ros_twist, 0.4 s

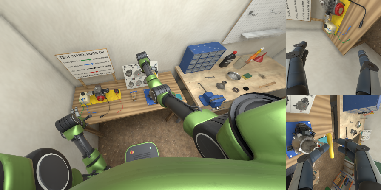R 725 -260 1165, 4 -76 -65, 4 -65 76, 21, tips 0 -19 145, 12 18 147, -12 19 147. L 425 385 1148, 69 33 -65, -58 -28 -76, 126, tips 0 75 145, 12 -74 147, -12 -74 147. Base. Head -12 58. Camera 103 -14 1833, 51 -11 -85, -21 -98 0

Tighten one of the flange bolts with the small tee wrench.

right_twist: {linear: {x: -0.030, y: 0.010, z: 0.034}, angular: {x: -0.07, y: -0.02, z: 1.63}}
right_gripper: {position: 0.022}
right_thumb: {thumb_x: 0.000, thumb_y: -0.003, thumb_z: 0.000}
right_index: {index_x: 0.000, index_y: 0.000, index_z: 0.000}
right_middle: {middle_x: 0.000, middle_y: 0.000, middle_z: 0.000}
left_twist: {linear: {x: -0.001, y: 0.001, z: 0.000}, angular: {x: 0.00, y: 0.00, z: 0.00}}
left_gripper: {position: 0.126}
left_thumb: {thumb_x: 0.000, thumb_y: 0.000, thumb_z: 0.000}
left_index: {index_x: 0.000, index_y: 0.000, index_z: 0.000}
left_middle: {middle_x: 0.000, middle_y: 0.000, middle_z: 0.000}
cmd_vel: {linear: {x: 0.000, y: 0.000}, angular: {z: 0.000}}
head: {pan: 0.00, tilt: 0.00}
